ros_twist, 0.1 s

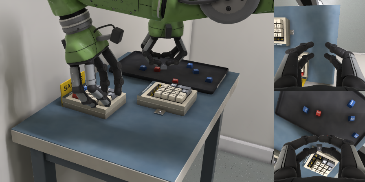R 473 -63 65, 8 -13 -99, -86 -51 0, 0, tips 18 -10 128, 18 5 127, -18 13 130, -18 -14 130. L 478 251 102, -31 -10 -95, -2 99 -11, 30, tips 18 23 146, 18 -23 147, -18 -23 147, -18 23 147. Base. Camera 126 841 452, 38 -81 -44, -90 -44 2

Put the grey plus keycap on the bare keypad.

right_twist: {linear: {x: -0.037, y: 0.123, z: -0.013}, angular: {x: 0.00, y: -0.02, z: 1.84}}
right_gripper: {position: 0.000}
right_thumb: {thumb_x: 0.000, thumb_y: 0.000, thumb_z: 0.000}
right_index: {index_x: 0.000, index_y: 0.000, index_z: 0.000}
right_middle: {middle_x: 0.000, middle_y: 0.000, middle_z: 0.000}
right_ring: {ring_x: 0.000, ring_y: 0.000, ring_z: 0.000}
left_twist: {linear: {x: 0.000, y: 0.000, z: 0.000}, angular: {x: 0.00, y: 0.00, z: 0.00}}
left_gripper: {position: 0.029}
left_thumb: {thumb_x: 0.000, thumb_y: 0.000, thumb_z: 0.000}
left_index: {index_x: 0.000, index_y: 0.000, index_z: 0.000}
left_middle: {middle_x: 0.000, middle_y: 0.000, middle_z: 0.000}
left_ring: {ring_x: 0.000, ring_y: 0.000, ring_z: 0.000}
cmd_vel: {linear: {x: 0.000, y: 0.000}, angular: {z: 0.00}}
